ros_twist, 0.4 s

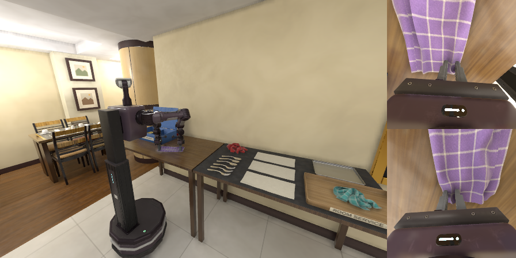R 498 -172 15, -3 4 -100, 89 46 0, 17. L 390 39 15, 3 -5 -100, -89 -46 0, 17. Base. Camera -658 -1126 656, 80 54 -26, 55 -83 -3

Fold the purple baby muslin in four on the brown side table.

right_twist: {linear: {x: -0.001, y: 0.000, z: -0.002}, angular: {x: 0.00, y: 0.00, z: 0.00}}
right_gripper: {position: 0.012}
left_twist: {linear: {x: -0.003, y: 0.000, z: 0.000}, angular: {x: 0.00, y: 0.00, z: 0.00}}
left_gripper: {position: 0.012}
cmd_vel: {linear: {x: 0.000, y: 0.000}, angular: {z: 0.000}}
